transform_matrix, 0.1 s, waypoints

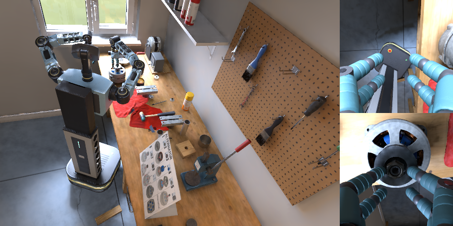R 499 9 164, 0 0 -100, -89 -46 0, 30, tips 19 -23 131, 19 23 131, -19 23 131, -19 -22 131. L 398 181 200, 2 2 -100, 51 -86 0, 36, tips 19 26 131, 19 -26 131, -19 -26 131, -19 25 131. Base. Camera -919 -617 1281, 69 3 -72, 24 -95 19
right matrix: 0.461 -0.887 -0.001 0.499 -0.887 -0.461 0.003 0.009 -0.004 0.000 -1.000 0.164; gripper: 0.030; thumb: 0.019 -0.023 0.131; index: 0.019 0.023 0.131; middle: -0.019 0.023 0.131; ring: -0.019 -0.022 0.131
left matrix: 0.861 0.509 0.018 0.398 0.509 -0.861 0.015 0.181 0.023 -0.004 -1.000 0.200; gripper: 0.036; thumb: 0.019 0.026 0.131; index: 0.019 -0.026 0.131; middle: -0.019 -0.026 0.131; ring: -0.019 0.025 0.131
base: 0.000 0.000 0.000

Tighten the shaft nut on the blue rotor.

right matrix: 0.744 -0.669 -0.003 0.494 -0.669 -0.744 0.002 0.006 -0.004 0.001 -1.000 0.163; gripper: 0.029; thumb: 0.019 -0.022 0.131; middle: -0.019 0.022 0.131
left matrix: 0.863 0.505 0.018 0.398 0.505 -0.863 0.018 0.181 0.024 -0.006 -1.000 0.200; middle: -0.019 -0.025 0.131; ring: -0.019 0.024 0.131
